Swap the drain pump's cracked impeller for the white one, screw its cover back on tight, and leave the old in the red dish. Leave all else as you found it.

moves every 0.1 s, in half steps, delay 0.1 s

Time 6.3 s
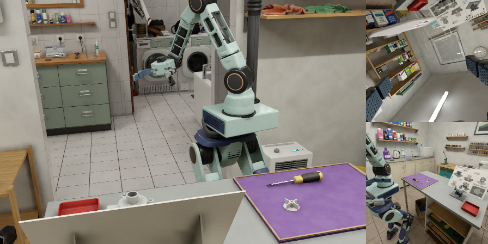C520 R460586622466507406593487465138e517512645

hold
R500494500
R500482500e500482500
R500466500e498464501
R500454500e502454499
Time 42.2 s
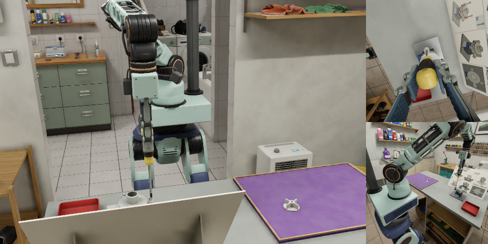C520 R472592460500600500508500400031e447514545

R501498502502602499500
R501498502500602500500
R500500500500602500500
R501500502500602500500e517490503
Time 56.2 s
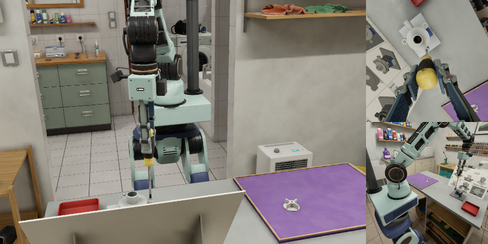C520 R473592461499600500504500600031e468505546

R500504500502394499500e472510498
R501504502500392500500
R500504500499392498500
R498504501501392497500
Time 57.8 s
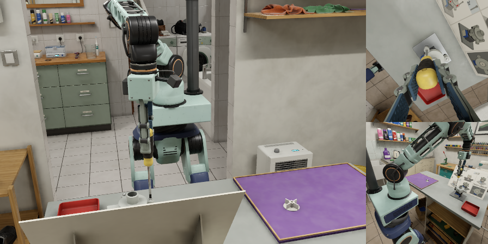C520 R472592460499600500500500400031e449513545

R500502500501394497500
R502502499501404497500
R502502499501440497500
hold
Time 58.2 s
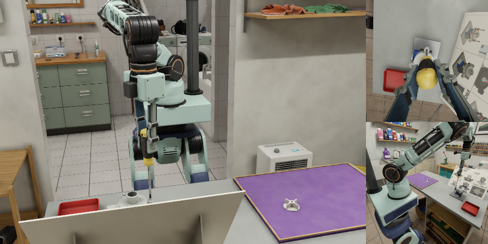C520 R472592460499600500567501426031e444517543

hold
R502502499500500500500
hold
hold
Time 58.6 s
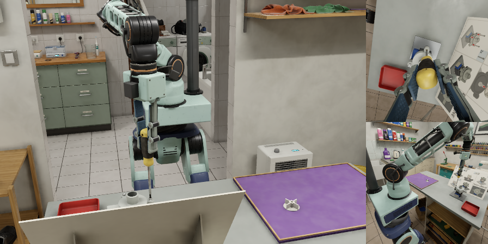C520 R472592460499600500570501429031e444518543

R500496500501510497500
R500490500499526498500
R501490502499558498500e506492504
R501494502500588500500e513488503
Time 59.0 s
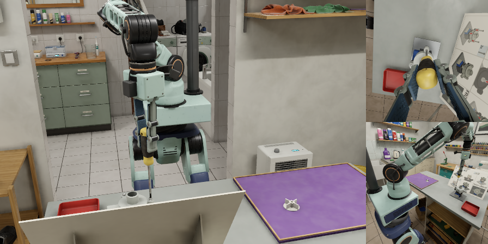C520 R472591460500600500559500419031e444517543

R498500501500600500500
R500500500500602500500
R499500503500602500500
R500498500500602500500
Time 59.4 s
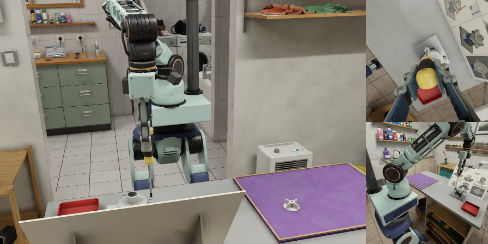C520 R472591461500600500488500401031e448514545

R500498500500602500500e520490503
R501498502500604500500
R499500503500604500500
R501500502500602500500
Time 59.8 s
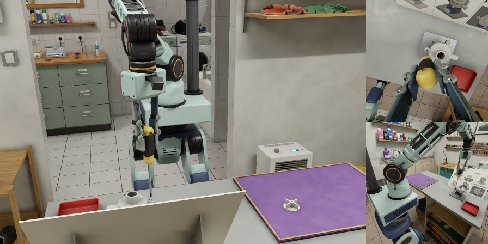C520 R472591461500600500421500438031e453511546

R502500499500602500500e519490502
R500500500500602500500
R500500500500604500500
R503500501500604500500
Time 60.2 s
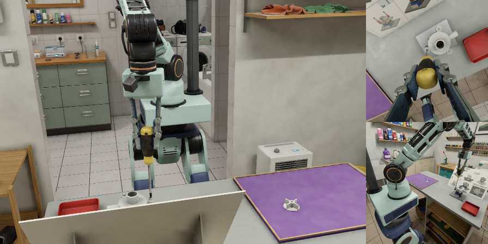C520 R472591461500600500401500511031e457508546

R502498499500602500500
R502498499500602500500e516494501
R500500500500604500500
R500500500500602500500
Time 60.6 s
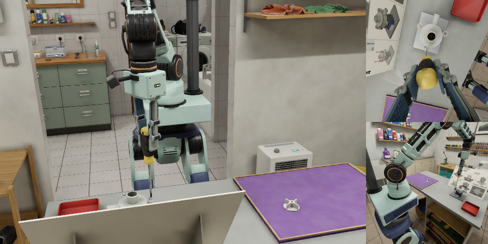C520 R473591461500600500438500578031e462506546

R502500499500602500500
R501498497500604500500
R499500498500602500500
R500500500499604503500e516498501
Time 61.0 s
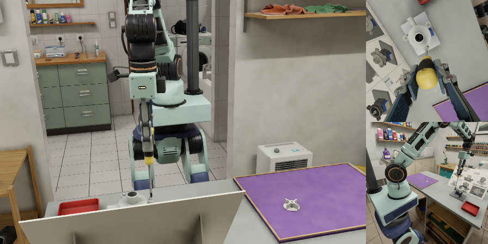C520 R473591460501600500511500599031e467505546

R500500500499604503500
R499500498500596500500
R500504500500558500500
R500510500500514500500
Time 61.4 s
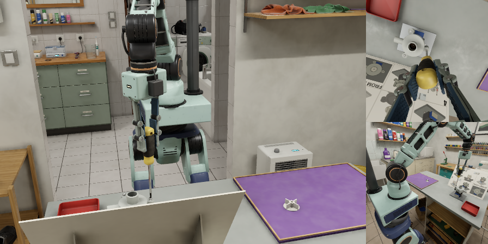C520 R473591460500600500574500568031e471505547

R500508500500458500500
R501504502502416499500
R501504502502398499500
R499504503501394497500
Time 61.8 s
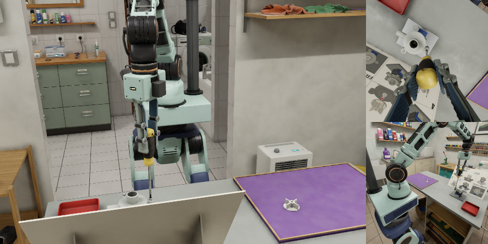C520 R473592460499600500543500590031e470505546

R499504503501392497500e470504499
R500504500502392499500
R500504500502394499500
R501502502501394497500
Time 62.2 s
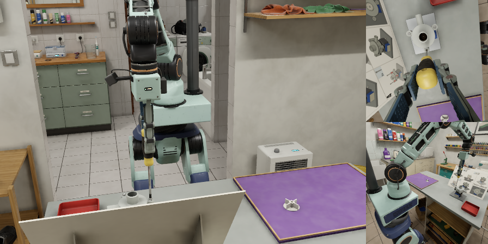C520 R473592460499600500466500594031e466506546

R499502503499394498500e470506502
R500502500501394497500
R499502498501394497500
R500502500501394497500
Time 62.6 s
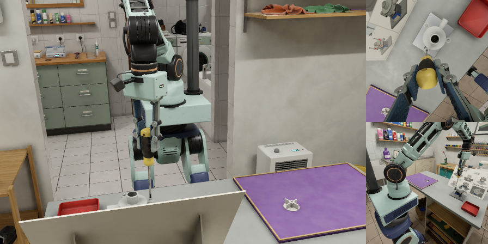C520 R472592461499600500409499540031e460507546

R500502500499396498500
R500502500499396498500e471512497
R499502498501396497500
R499502498501394497500
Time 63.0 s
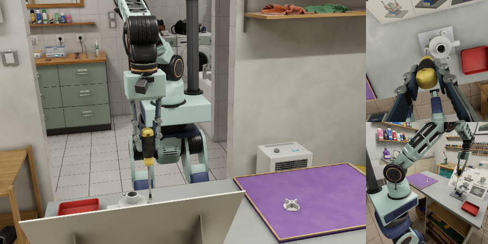C520 R472592461499600500407499463031e456509546

R500502500501396497500
R502502499499396498500
R502502499501396497500e470520495
R501502497501394497500
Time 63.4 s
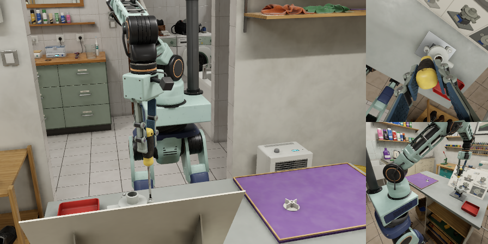C520 R472592461499600500462499408031e451512545

R499502498501396497500
R502502499501394497500
R502502499499394498500e474522493
R502502499499404498500
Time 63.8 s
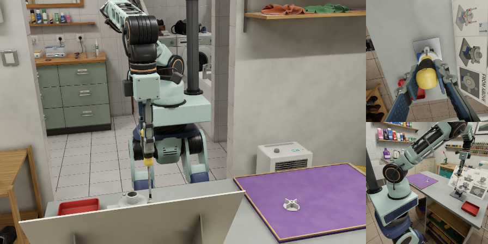C520 R472592460499600500539500408031e446516544

R500502500501440497500
R500502500501478497500
R502502499
hold
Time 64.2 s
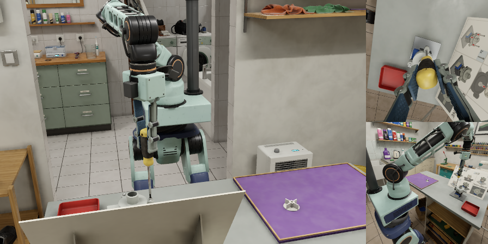C520 R472592460499600500570500429031e443518543

R502500499500502500500
R500496500499510498500
R500490500499526498500
R500490500499556498500
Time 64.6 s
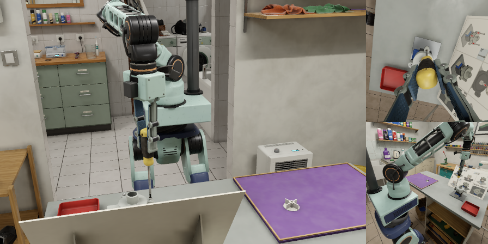C520 R472592460500600500566500425031e443518543

R500496500500586500500
R501500502500600500500e517486503
R498498501500602500500
R499498503500604500500
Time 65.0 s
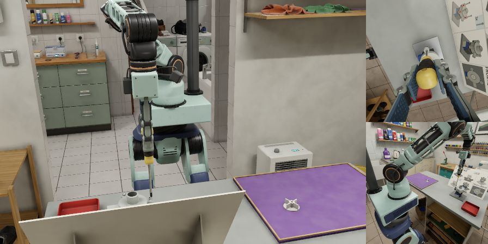C520 R472591460500600500507500400031e447515544

R501498502500602500500
R501500502500602500500
R500500500500602500500e519488502
R500500500502602499500
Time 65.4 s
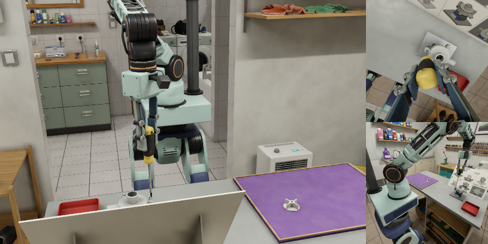C520 R472591461500600500435500424031e452511546

R500500500500604500500
R501500502500604500500
R501498502500604500500e520490503
R500498500500604500500
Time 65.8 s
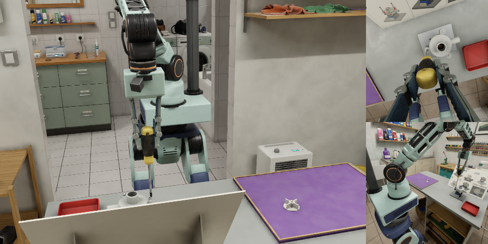C520 R472591461500600500400500492031e456509546

R500500500500602500500
R502500499500602500500
R502500499500602500500
R502500499500602500500e516494501
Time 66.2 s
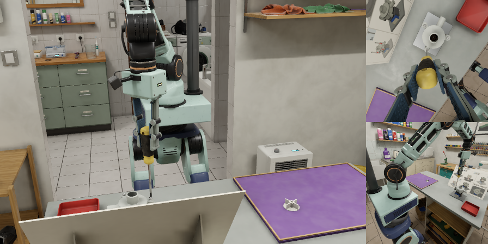C520 R472591461500600500424500565031e461507547

R500498500500602500500
R500498500500602500500
R502500499500604500500
R501500497501602502500
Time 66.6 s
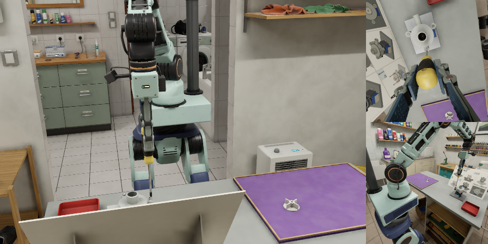C520 R473591461501600500492500600031e466505547

R499500498501602502500e517498498
R500500500500604500500
R498500501498594501500
R500504500498560501500
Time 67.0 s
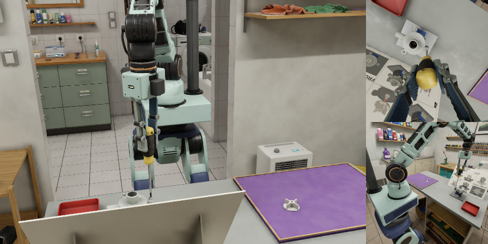C520 R473591460500600500564500577031e470505546

R500510500500514500500
R500508500500458500500
R501504502502416499500
R501502502502398499500
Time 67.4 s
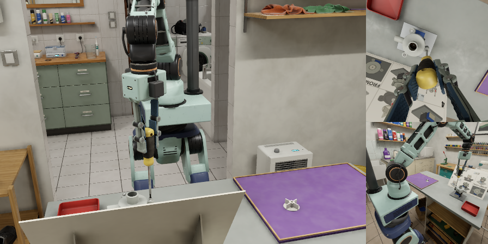C520 R473592460500600500560501580031e471504546

R500502500502394499500e470508499
R501502502501396497500
R498502501501396497500
R501502502501396497500
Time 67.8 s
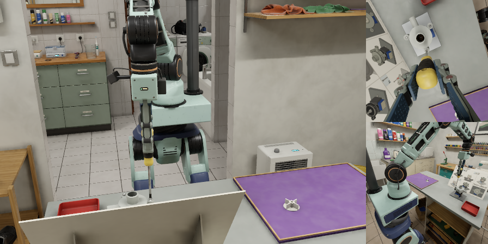C520 R472592461500600500485500599031e466506546

R501502502500396500500
R501502502500394500500
R500502500501394497500e469512496
R499502498501394497500
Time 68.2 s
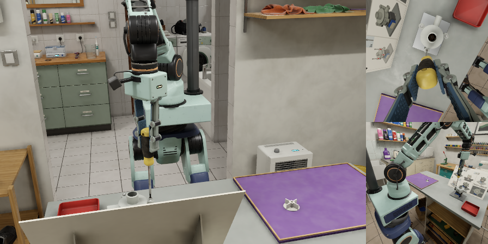C520 R473592461499600500419499558031e462506547

R499502498501396497500
R500502500501396497500
R500502500501396497500
R500502500501396497500e471514497
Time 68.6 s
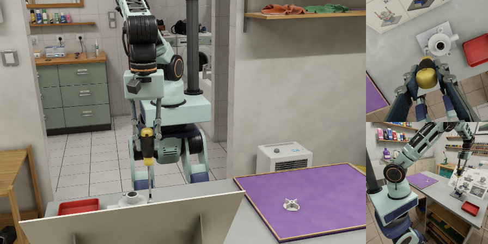C520 R472592461499600500402499482031e457509546

R500502500499396498500
R500502500499394498500
R499502498502396499500e474520493
R501502497502396499500
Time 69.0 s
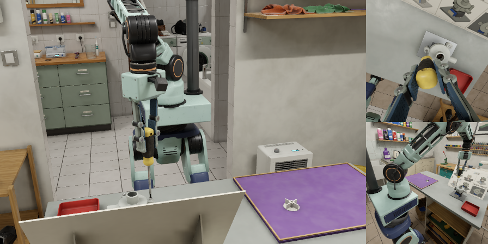C520 R472592461499600500444499417031e452511546

R501502497501396497500
R500502500499396498500
R502502499499396498500e474520493
R501502497502396499500
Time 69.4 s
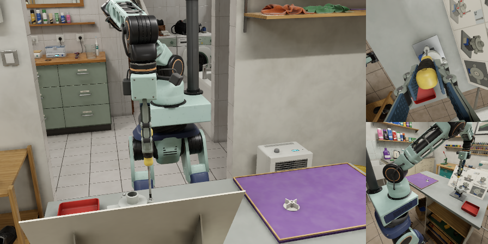C520 R472592461499600499519500402031e447514544

R501502497502394499500
R500500500501396497500
R500500500499396498500e476524492
R502500499499394498500
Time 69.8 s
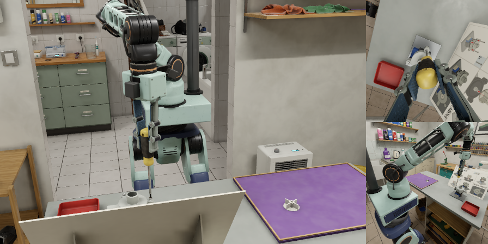C520 R472592460499600500583500445031e443519543

R502500499500402500500
R502500499500440500500
hold
hold
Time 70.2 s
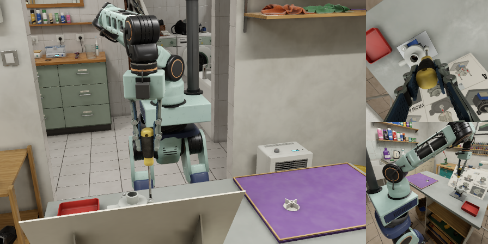C520 R472592460499600500600501499031e440523542

hold
R500488500499504498500
R500478500499514498500
R500478500500544500500
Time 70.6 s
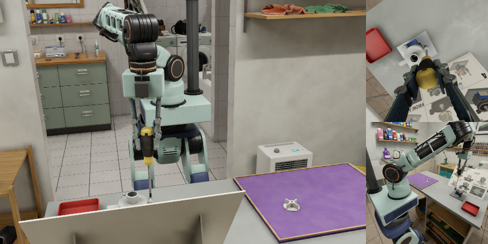C520 R472591460500600499600500496031e440522542

R497486499502576499500e514486502
R497490499500592500500e513486504
R496490500500596500500e514482506
R496488500500596500500e517480507
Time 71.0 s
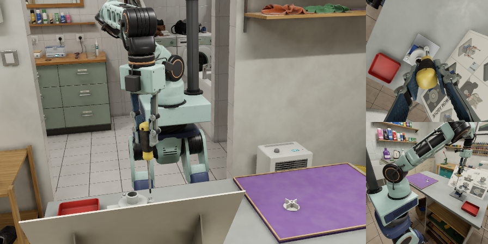C520 R472588460500600500582500443031e442519543

R494490501500598500500e519480506
R491492500501598502500e519482506
R491492500500596500500e516484505
R491494500500598500500
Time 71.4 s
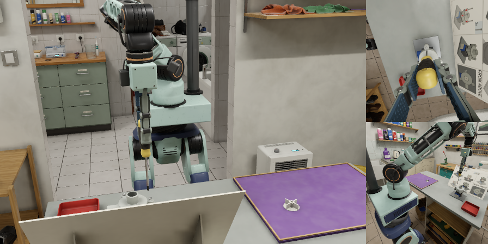C520 R470585460500600500522500402031e446515544

R489494501500598500500
R491494500500596500500
R491494500500598500500
R490496498500598500500e513492503
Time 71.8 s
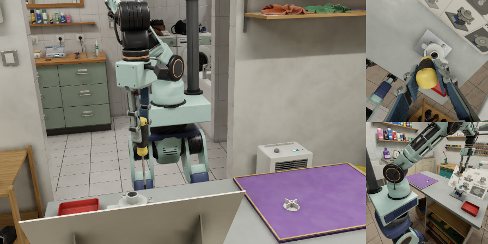C520 R468584460500600500450500413031e450512546

R488496499500598500500
R489496501500596500500
R489496501500598500500
R489496501500598500500
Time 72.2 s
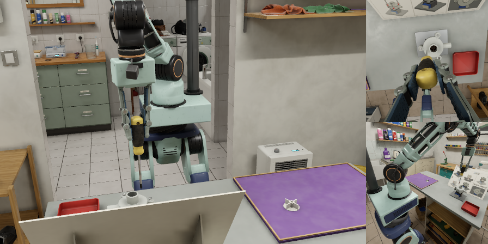C520 R466584460500600500404500471031e453509547

R488498499500598500500
R488498499500596500500e509496500
R490498498500596500500e507496501
R488498499500598500500e512494501
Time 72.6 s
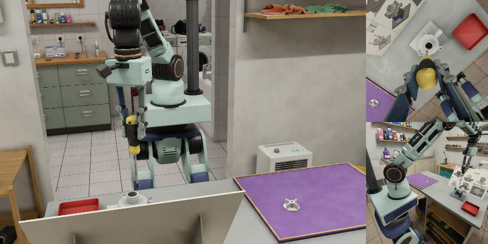C520 R463583460500600500410500543031e456508547

R489498501500598500500e514494502
R489498501500598500500e514494502
R488498499500598500500e514496502
R488498499500598500500e513496500
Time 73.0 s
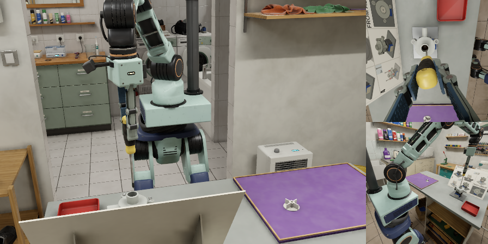C520 R461583460500600500463500593031e459507547

R489500501500598500500e513496500
R489500501501598502500e513496500
R488500499501598502500
R490502498498596501500
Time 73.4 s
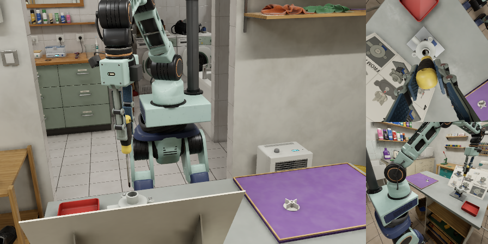C520 R458583460500600500536500593031e462506547

R488502499498598501500
R489502501500596500500
R491504500500590500500
R494504501501568502500
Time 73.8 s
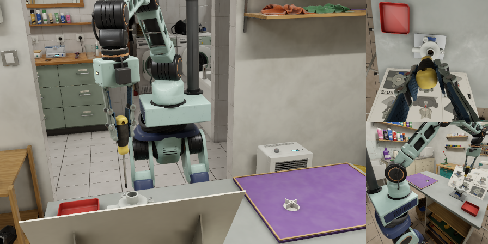C520 R456583460500600500589500546031e466505547

R497502499501544502500
R497500499500520500500
R500500500500506500500
hold
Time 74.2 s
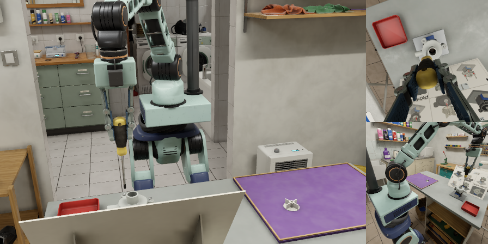C520 R455584460500600500598500519031e467505546

R501500502500500500500
R500500500
R498500501
R497504508
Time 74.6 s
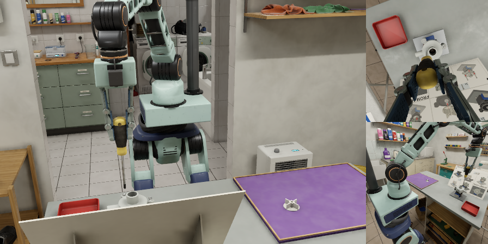C520 R455584460500600500598500518031e468505546

R495512521
R491522531e490482525
R490530537
R492530524
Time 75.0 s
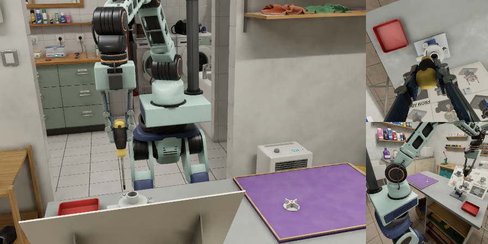C520 R454588465500600500598500518031e467503550

R497528511
R499522503
R499514498500492500500
R502508499500456500500
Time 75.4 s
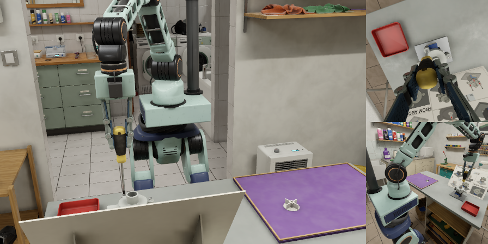C520 R453593467500600500598500519031e466502551

R502508499500416500500
R500508500501398497500
R500508500501394497500
R500508500499394498500e471504504
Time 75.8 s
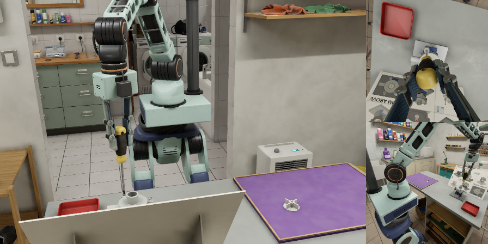C520 R453593467500600500570500572031e464502551

R503508501500394500500e471504504
R500508500499394498500
R500508500501394497500
R500508500501394497500
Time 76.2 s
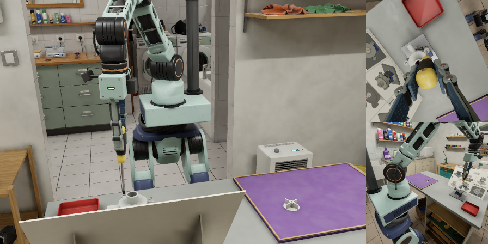C520 R453593467500600500497500600031e458503552

R500506500499394498500
R500506500499394498500e471510501
R500506500500394500500
R499506498501394497500
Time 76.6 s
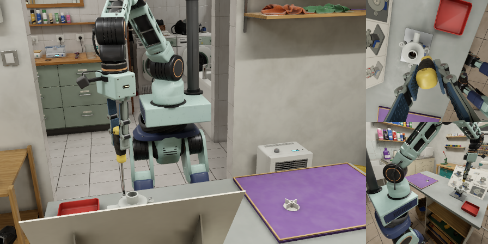C520 R453593468499600500427499568031e454504553

R499506498501394497500
R499506498499394498500e469512500
R502506499499394498500
R499506498499394498500
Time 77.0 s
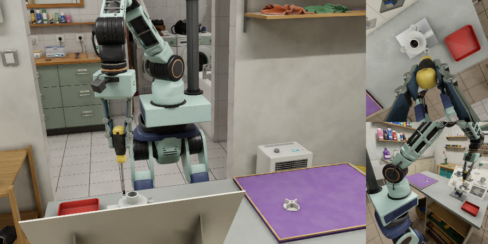C520 R453593468499600500400499495031e448506553

R499506498499394498500
R501506497499394498500e468518498
R501506497499394498500
R501506497499394498500
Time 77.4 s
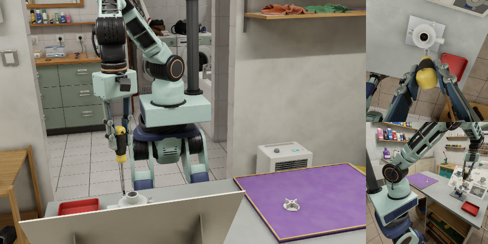C520 R453593467499600500434500425031e443509553

R501506497499396498500
R501506497499394498500e468522498
R501506497499394498500
R501506497499392498500
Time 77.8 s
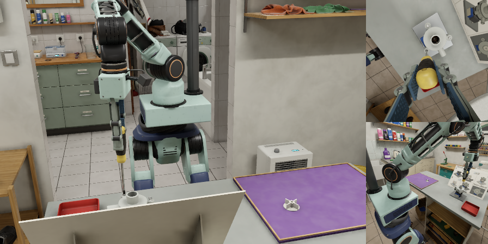C520 R453593467499600500506500400031e438513553

R501506497499400498500
R501506497499438498500
R499506498499478498500
hold
